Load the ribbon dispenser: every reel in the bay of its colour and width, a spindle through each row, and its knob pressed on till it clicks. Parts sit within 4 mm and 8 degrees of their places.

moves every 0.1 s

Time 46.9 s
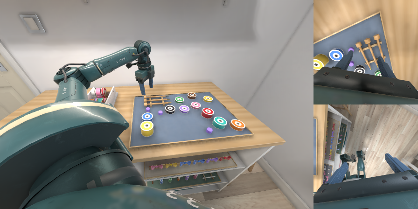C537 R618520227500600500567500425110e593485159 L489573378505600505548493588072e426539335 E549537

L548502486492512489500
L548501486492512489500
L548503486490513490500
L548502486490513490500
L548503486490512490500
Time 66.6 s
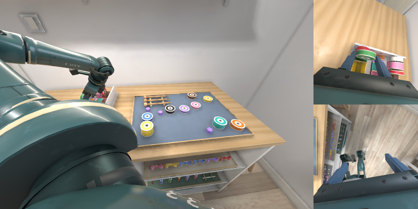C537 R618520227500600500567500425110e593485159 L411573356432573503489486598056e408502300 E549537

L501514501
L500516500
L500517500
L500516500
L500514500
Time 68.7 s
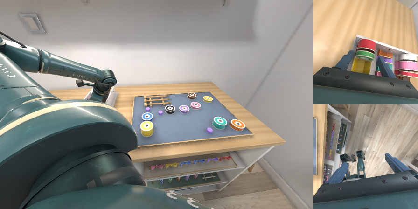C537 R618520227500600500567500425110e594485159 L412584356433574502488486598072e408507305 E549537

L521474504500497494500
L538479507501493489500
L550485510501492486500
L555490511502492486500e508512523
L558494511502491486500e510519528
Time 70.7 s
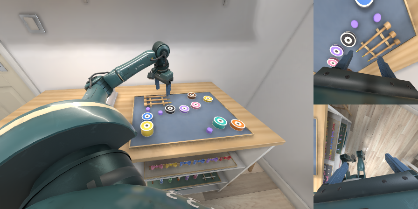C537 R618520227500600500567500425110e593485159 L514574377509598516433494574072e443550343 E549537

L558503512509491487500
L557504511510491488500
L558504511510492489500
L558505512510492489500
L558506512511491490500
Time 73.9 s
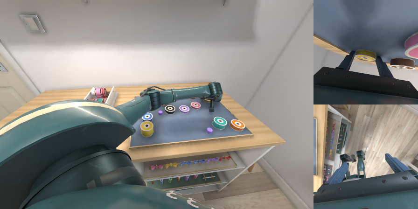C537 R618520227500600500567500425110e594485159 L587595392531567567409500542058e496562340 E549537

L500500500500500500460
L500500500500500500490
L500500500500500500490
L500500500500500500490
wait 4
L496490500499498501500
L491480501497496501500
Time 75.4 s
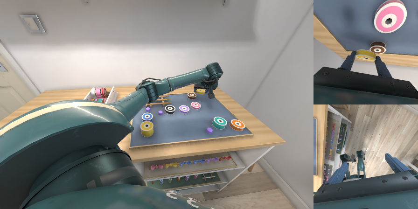C537 R618520227500600500567500425110e594485159 L571582393513578561402500520057e493555343 E549537

L461487503489485502500
L460489503488485501500
L459490503488484501500
L460491502489485501500
L460492502489485500500
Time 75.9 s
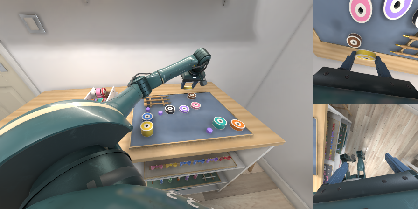C537 R618520227500600500567500425110e594485159 L550575394497590544400500492057e485551346 E549537

L459492503489485499500e477490505
L459493503489485498500e474488505
L459494503489485497500e473489504
L459494503489485497500e473487503
L459494503489485496500e471485502
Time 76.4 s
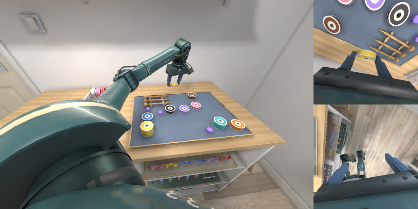C537 R618520227500600500567500425110e593485159 L525571395492597521408500462057e471545348 E549537

L459495502490485496500e469487500
L459496502490485495500e471492499
L458496503490485494500e471497497
L459496503490485494500
L459496503491485494500
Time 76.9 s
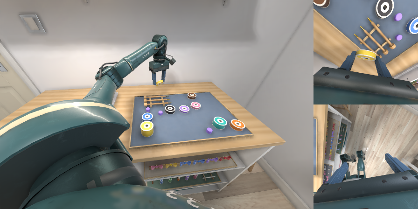C537 R618520227500600500567500425110e594485159 L503569396499600501422500437057e455541347 E549537

L458497503492485493500
L458498503492486492500
L459498502492486492500
L459497502493485492500
L459498502493485492500
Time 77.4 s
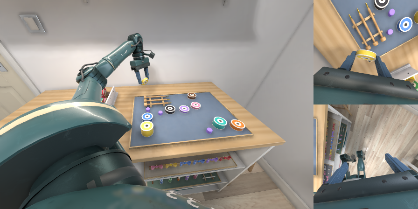C537 R618520227500600500567500425110e594485159 L480568398516598489443500418057e440541343 E549537

L459499503494485491500
L459499503495485490500
L459499503495485490500
L459500502495485490500
L459500502496485490500
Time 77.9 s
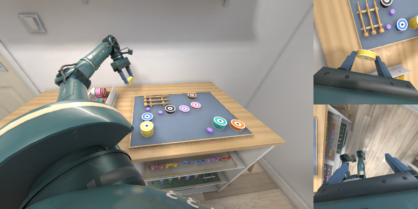C537 R618520227500600500567500425110e594485159 L458568399538592487468500405057e427539336 E549537

L458500503497485490500
L459501503498486490500
L459503503498486489500
L459503502498485489500
L460504502499485489500
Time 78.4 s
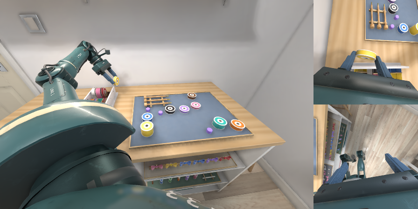C537 R618520227500600500567500425110e594485159 L435569400558581497496500400057e418537329 E549537

L462505502500486490500
L470507502501489492500
L480508502501492495500
L491506501500495498500
L497502500
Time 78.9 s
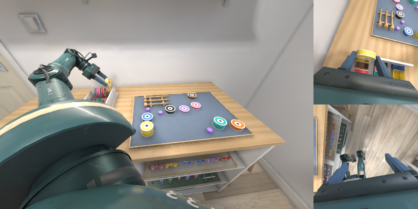C537 R618520227500600500567500425110e594485159 L424572400566574508511500401057e416536327 E549537

hold
hold
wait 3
L500503500500500499500
L500508500500500498500
L499513500
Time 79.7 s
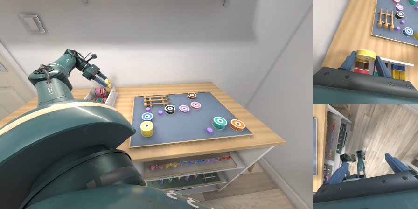C537 R618520227500600500567500425110e593485159 L424573400567574508512500401057e416536327 E549537

L500517501
L501519501
L502519500
L501516500
L500513500
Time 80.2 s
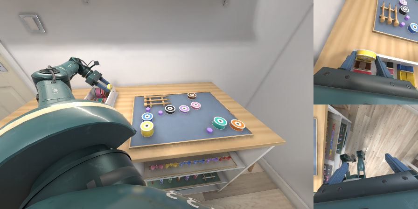C537 R618520227500600500567500425110e594485159 L424583401568573508512500401057e416538327 E549537

L500511500
L500510500
L501508500
L501507500
L500504500
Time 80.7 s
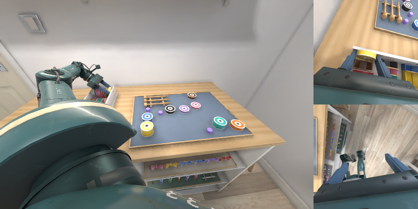C537 R618520227500600500567500425110e594485159 L424588401567573508512500401057e416539328 E549537

hold
L500501500
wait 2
L500501501499500500515
hold
L500500500
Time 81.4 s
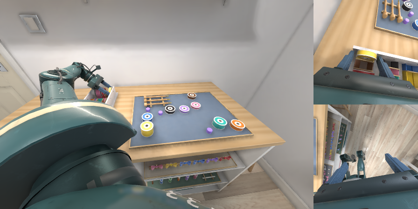C537 R618520227500600500567500425110e594485159 L424588401568573507512499401067e418539329 E549537

hold
hold
hold
L500488500
L503477500500501501500
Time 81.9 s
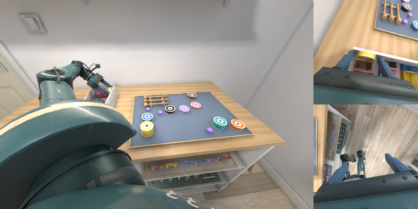C537 R618520227500600500567500425110e594485159 L424585401567574507511499401072e417539328 E549537

L516475499500505506500
L531478499499508512500
L541482499500510515500
L546488500501511515500
L549493500501511515500
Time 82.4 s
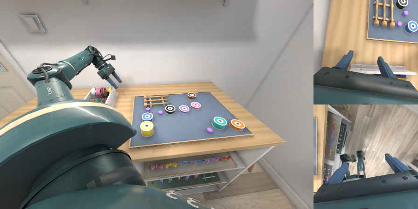C537 R618520227500600500567500425110e594485159 L444575401549587498495500400072e416536327 E549537

L550496499501511516500
L549497499502510515500
L549497499503510515500
L549498499503511515500
L550499499504511515500e534508522
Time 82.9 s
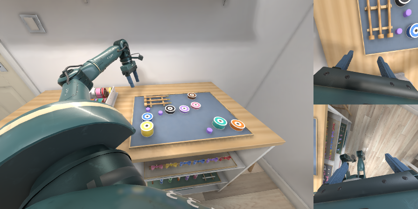C537 R618520227500600500567500425110e593485159 L470574400520598495475500403072e428541336 E549537

L549500499504511515500e537506520
L549501499505511515500e539504518
L550502499506511515500
L550501499506511514500
L549502499507510514500
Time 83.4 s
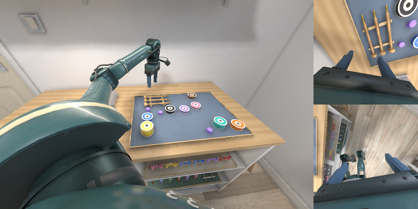C537 R618520227500600500567500425110e593485159 L497574400492600504456500410072e450543346 E549537

L549502499507510514500
L550503499508511513500
L549504499509511513500
L549504500509511513500
L549504500509511512500
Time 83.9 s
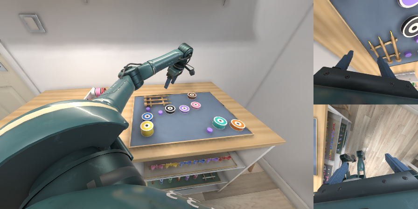C537 R618520227500600500567500425110e593485159 L522575400472594520440500420072e477542348 E549537

L549505499510510511500
L548506498511510511500
L549507499512511511500
L549508499512511511500
L546510499511510509500
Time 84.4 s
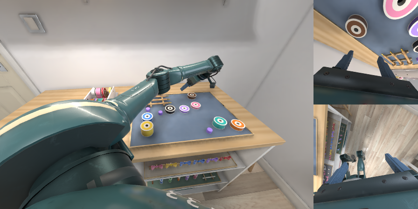C537 R618520227500600500567500425110e593485159 L548578400459579545426500433072e505541340 E549537

L542511500511510508500
L531512500509508507500
L520512500507506504500
L509508501
L503504500501501500500
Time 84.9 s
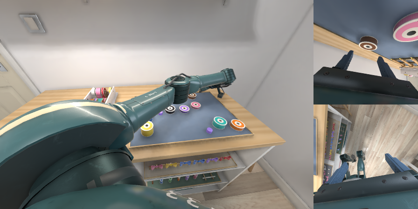C537 R618520227500600500567500425110e593485159 L563583400458567561418501443072e521544329 E549537

hold
hold
hold
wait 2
L498507501500500501500
L497514501
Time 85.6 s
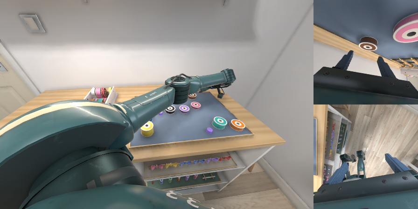C537 R618520227500600500567500425110e593485159 L563585400458567561418500443072e521545329 E549537

L498518501500499501500
L499518501
L500516499
L500512500
L501507500
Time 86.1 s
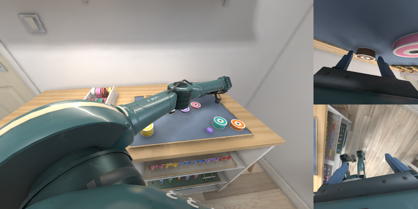C537 R618520227500600500567500425110e593485159 L562593400457567560419500442072e523549326 E549537

L500504500
hold
L500501500
hold
L501500500500500500460
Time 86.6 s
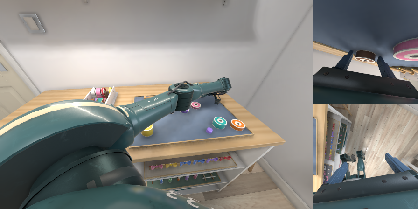C537 R618520227500600500567500425110e593485159 L562594400457567561419500442072e523549326 E549537

L500500500500500500460
L500499500500500500460
L499500500500500500460
L500500500500500500490
L500500500500500500490
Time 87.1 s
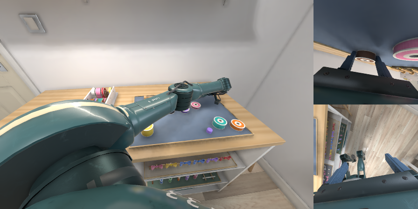C537 R618520227500600500567500425110e593485159 L562594400457567560419500442057e523549326 E549537

L500500500500500500490
hold
hold
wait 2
L497489500499500499500
L492478500497498498500
